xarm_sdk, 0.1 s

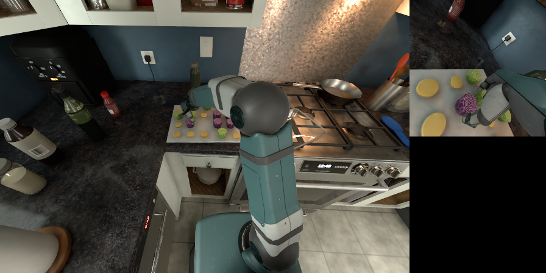R 613 258 981, 5 -9 -99, 85 53 0, 40, tips 15 9 125, 15 84 125, 6 43 74. Base. Head 0 50. Camera 17 173 1539, 64 0 -77, 0 -100 0
arm.set_servo_cartesian([613.2, 257.8, 980.6, -179.9, 5.9, 121.9])
arm.set_gripper_position(350)
arm.move_thumb(15.3, 9.3, 124.6)
arm.move_index(14.9, 84.4, 125.2)
arm.move_middle(6.0, 43.3, 73.7)
base.move(0.0, 0.0, 0.0)
head.move(0.1, 50.0)

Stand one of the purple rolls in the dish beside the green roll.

arm.set_servo_cartesian([613.8, 258.1, 976.8, -179.9, 5.9, 121.9])
arm.set_gripper_position(352)
arm.move_thumb(15.3, 9.7, 124.5)
arm.move_index(14.9, 84.7, 125.2)
arm.move_middle(6.0, 43.3, 73.8)
